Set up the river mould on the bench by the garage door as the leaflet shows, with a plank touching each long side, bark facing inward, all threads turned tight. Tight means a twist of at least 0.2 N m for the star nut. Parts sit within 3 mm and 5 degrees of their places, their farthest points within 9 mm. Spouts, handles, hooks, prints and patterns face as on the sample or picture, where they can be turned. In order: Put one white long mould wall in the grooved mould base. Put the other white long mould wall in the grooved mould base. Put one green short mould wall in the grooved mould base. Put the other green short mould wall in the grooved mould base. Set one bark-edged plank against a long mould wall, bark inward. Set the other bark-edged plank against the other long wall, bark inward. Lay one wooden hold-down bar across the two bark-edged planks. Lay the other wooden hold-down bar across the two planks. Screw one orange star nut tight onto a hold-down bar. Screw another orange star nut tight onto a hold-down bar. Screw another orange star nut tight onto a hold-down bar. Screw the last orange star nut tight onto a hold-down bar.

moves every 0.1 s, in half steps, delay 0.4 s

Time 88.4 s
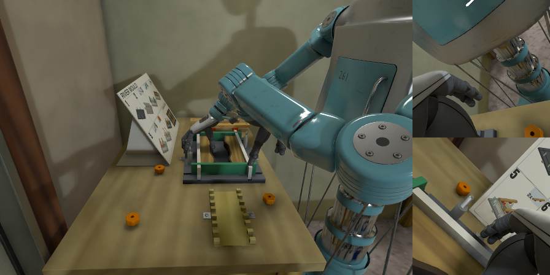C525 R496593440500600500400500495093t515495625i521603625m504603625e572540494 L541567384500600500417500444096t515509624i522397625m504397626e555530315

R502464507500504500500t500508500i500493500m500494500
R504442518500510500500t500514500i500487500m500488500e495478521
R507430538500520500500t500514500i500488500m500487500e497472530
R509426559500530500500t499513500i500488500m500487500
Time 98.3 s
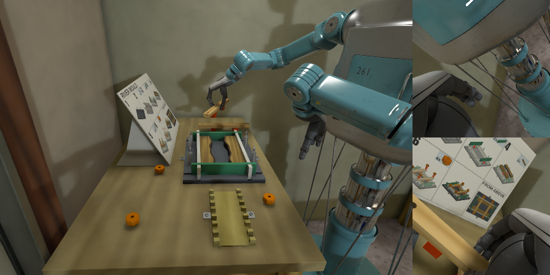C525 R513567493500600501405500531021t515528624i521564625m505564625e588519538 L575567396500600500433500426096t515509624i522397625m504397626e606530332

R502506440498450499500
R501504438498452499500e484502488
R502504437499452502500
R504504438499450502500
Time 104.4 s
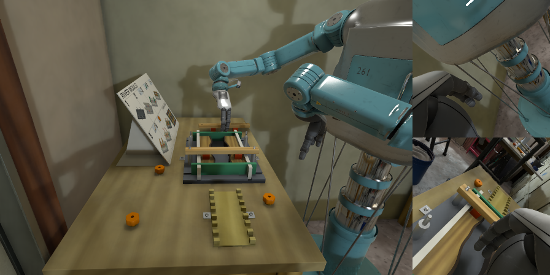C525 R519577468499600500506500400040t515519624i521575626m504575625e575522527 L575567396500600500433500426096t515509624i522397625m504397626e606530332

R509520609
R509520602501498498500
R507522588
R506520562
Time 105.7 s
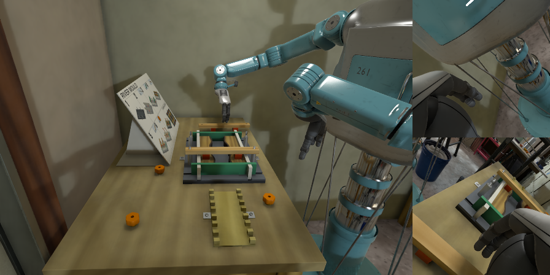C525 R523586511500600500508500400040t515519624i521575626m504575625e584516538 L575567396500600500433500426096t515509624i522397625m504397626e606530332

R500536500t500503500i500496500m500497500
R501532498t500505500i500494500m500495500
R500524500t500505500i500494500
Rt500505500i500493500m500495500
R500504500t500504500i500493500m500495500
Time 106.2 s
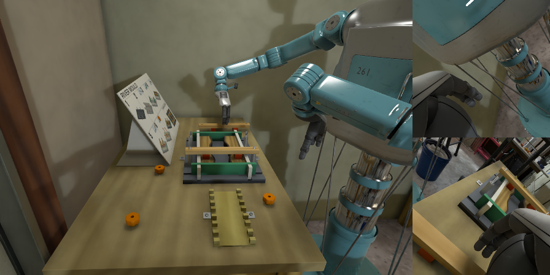C525 R524590511500600500508500400040t515519624i521575626m504575625e584519536 L575567396500600500433500426096t515509624i522397625m504397626e606530332

R500500500500498500500t499504500i500493500m500495500
Rt499501500i500498499m500495500
Rt500499500i500499499m500495500
Rt500502499i500497499m499500500
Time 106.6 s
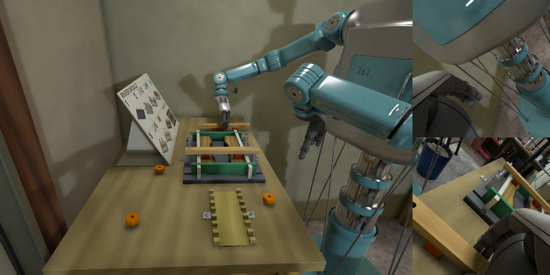C525 R524594511500600500508500400027t516525624i521567626m504569625e583521534 L575567396500600500433500426096t515509624i522397625m504397626e606530332

Rt501508498i500493499m500499499
Rt501515497i499490498m500498499
Rt501518495i499488496m500496498
R500498500m500496498
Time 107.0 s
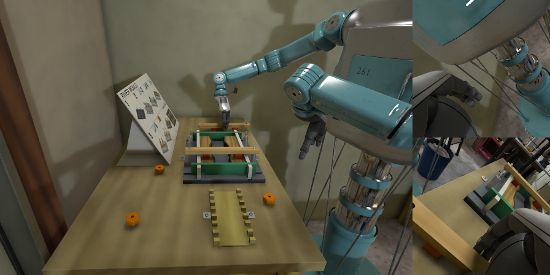C525 R524594511500600500509500400024t515525625i521564625m504564626e583521534 L575567396500600500433500426096t515509624i522397625m504397626e606530332

R500492500i500488496m500495498
R500484500
R500470500e502476514
R500460500
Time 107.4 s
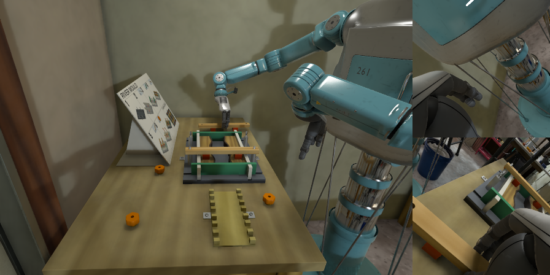C525 R524594511500600500509500400021t515527624i521563626m504564625e583521534 L575567396500600500433500426096t515509624i522397625m504397626e606530332

R498464499
R500476500
hold
R500496500
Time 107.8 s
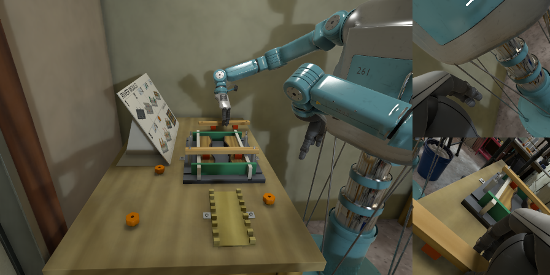C525 R524589511500600500509500400021t515527624i522563626m504564625e584517537 L575567396500600500433500426096t515509624i522397625m504397626e606530332

hold
hold
R497494488
R496488472500502500500
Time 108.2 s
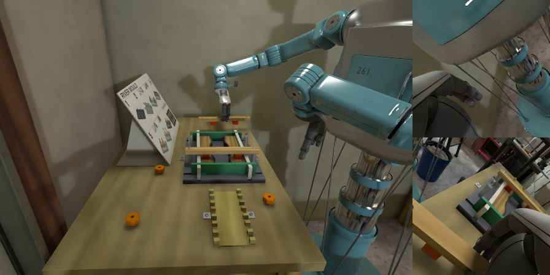C525 R524586511500600500509500400021t515527624i522563626m504564625e584516538 L575567396500600500433500426096t515509624i522397625m504397626e606530332

R492476447500504500500
R488468426
R483462408500504500500
R481460399500504500500
R481462394500504500500
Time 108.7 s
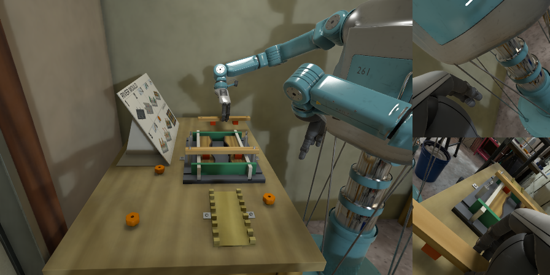C525 R523583505500600500508500400021t515527624i522563626m504564625e584515538 L575567396500600500433500426096t515509624i522397625m504397626e606530332

R481468391498504499500
R481478391498506499500
R481486391
R484498404499504502500
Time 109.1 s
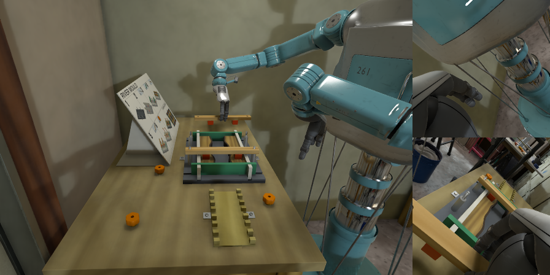C525 R519575485500600501505501400021t515527624i522563626m504564625e579517533 L575567396500600500433500426096t515509624i522397625m504397626e606530332

R487510423499504502500
R493522455
R497526483t503517496
R498518499
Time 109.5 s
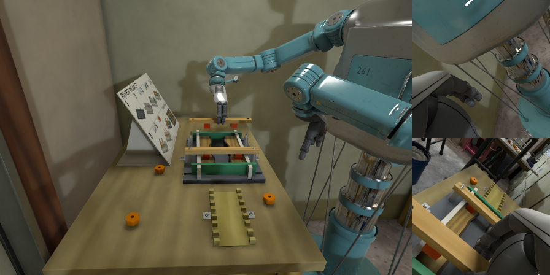C525 R515572465501600500503500400021t515527624i522563626m504564625e573521525 L575567396500600500433500426096t515509624i522397625m504397626e606530332

hold
hold
hold
hold
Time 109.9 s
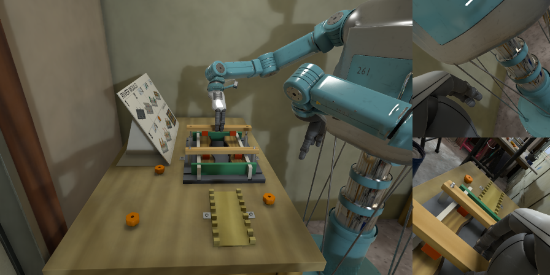C525 R514577457500600500501500400021t515527624i522563626m504564625e570525518 L575567396500600500433500426096t515509624i522397625m504397626e606530332

hold
R500500500501498498500
R500502500501496498500
hold
R502502501
R502506501
R500512500e499498502
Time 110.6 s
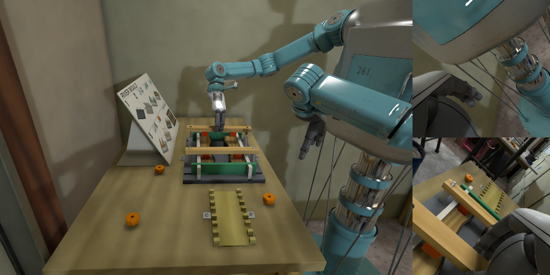C525 R514577457501600500502500400021t515527624i522563626m504564625e569525518 L575567396500600500433500426096t515509624i522397625m504397626e606530332

R500518500
R499522502
R500526500
R500524500
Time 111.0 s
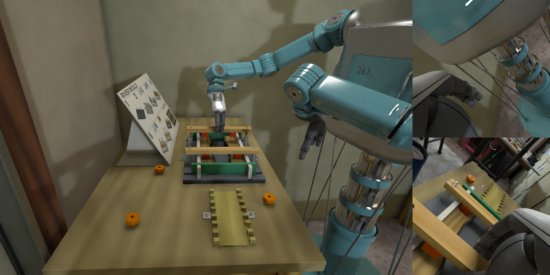C525 R514578457501600500503500400021t515527624i522563626m504564625e569525517 L575567396500600500433500426096t515509624i522397625m504397626e606530332

R500516500
hold
hold
Rt501513497i499491497m501496499
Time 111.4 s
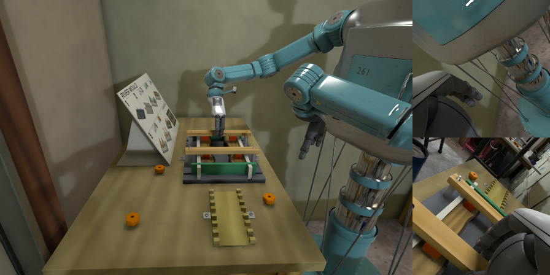C525 R514583457501600500503500400021t515527624i522563626m504564625e570527516 L575567396500600500433500426096t515509624i522397625m504397626e606530332

R500500500t500504499i500497499m500499499
Rt500499500i500501500m500501500
R500498500t500499500i500501500
R500492500t500498500i500502500m500502500
R500482500t501500500i500500499m500501500
R500462500t500497500i500503500m500503500
R500448500t500493500i500510500m500509500
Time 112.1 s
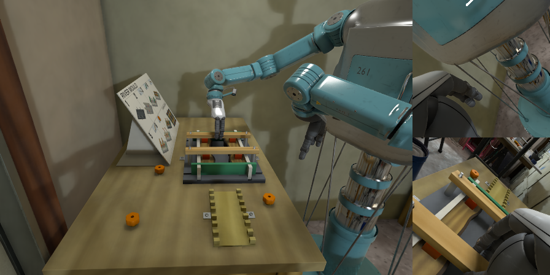C525 R514584457501600500503500400024t515525625i522564626m504565625e570527516 L575567396500600500433500426096t515509624i522397625m504397626e606530332

R500440500i500511500m500509500
R500442500
R500456500
R500472500
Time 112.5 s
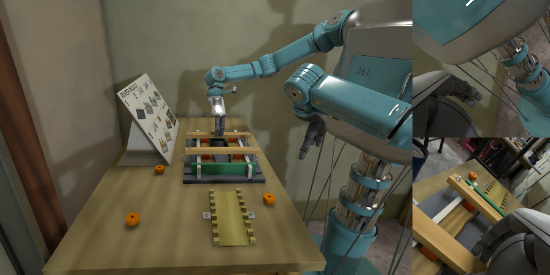C525 R514579457501600500503500400028t515523625i522566625m504567625e569524518 L575567396500600500433500426096t515509624i522397625m504397626e606530332

R500488500i499500500
hold
R500500500
hold
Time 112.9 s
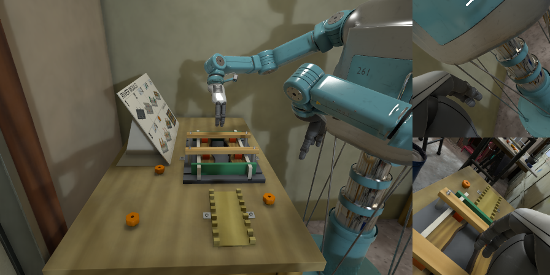C525 R514568457501600500503500400043t515518625i522576625m504575625e568521520 L575567396500600500433500426096t515509624i522397625m504397626e606530332

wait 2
Re507524488
Re512544474
Re512550467
Re512546464
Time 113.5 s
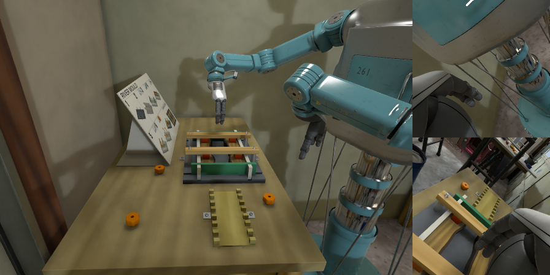C525 R514567457501600500503500400043t515517625i521576625m504576625e568521520 L575567396500600500433500426096t515509624i522397625m504397626e606530332

Re511544458
Re511542456
R498500499502500501500e508540452
Re508536446
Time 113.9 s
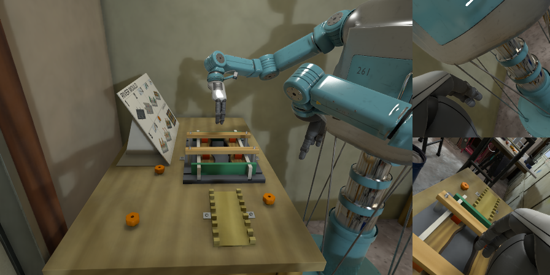C525 R514567457501600500503500400043t515517625i521576625m504576625e571530514 L575567396500600500433500426096t515509624i522397625m504397626e606530332

Re506528452
hold
hold
R500498500
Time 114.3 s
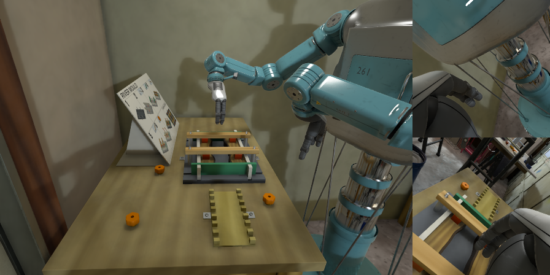C525 R513567457501600500502500400043t515517625i521576625m504576625e572539503 L575567396500600500433500426096t515509624i522397625m504397626e606530332

hold
hold
B501500500
B508498500
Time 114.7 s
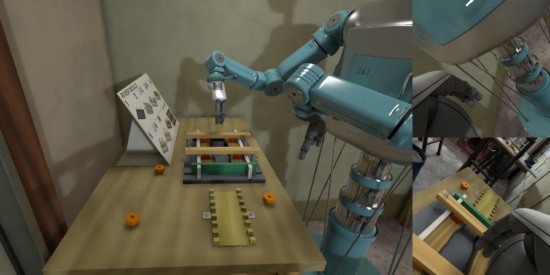C525 R514567457501600500502500400043t515517625i521576625m504576625e573541500 L575567396500600500433500426096t515509624i522397625m504397626e606530332

B521495500
B536491499
B547488499
B554486500
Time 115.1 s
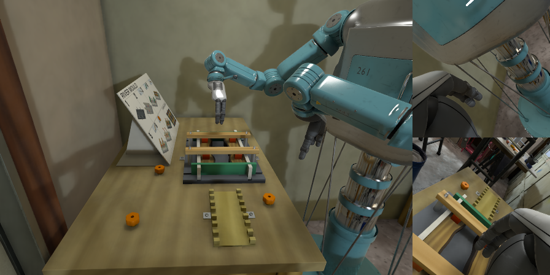C525 R513567457500600500503500400043t515517625i521576625m504576625e572540500 L574567396500600500433500426096t515509624i522397625m504397626e604530332

B556485500
B553486499
B545488499
B534491500
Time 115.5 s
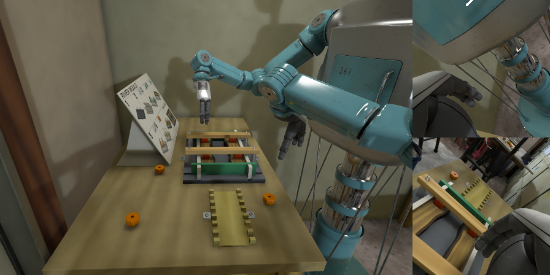C525 R493567456501600500502500400043t515517625i521576625m504576625e552541499 L555567394500600500433500426096t515509624i522397625m504397626e585530331

B520495500
hold
hold
hold
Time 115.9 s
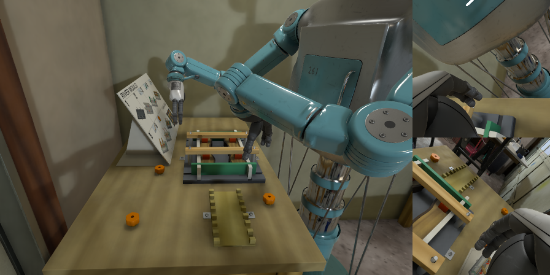C525 R472567455501600500502500400043t515517625i521576625m504576625e532540498 L533567394501600500433500426096t515509624i522397625m504397626e564530330

hold
hold
hold
hold
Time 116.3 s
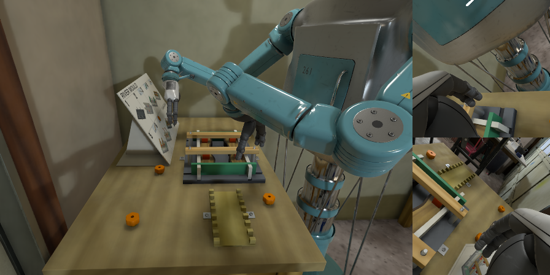C525 R471567455500600500502500400043t515517625i521576625m504576625e530540498 L533567393500600500433500426096t515509624i522397625m504397626e562530330

hold
hold
R502502511500504500500
R504502528500510503500
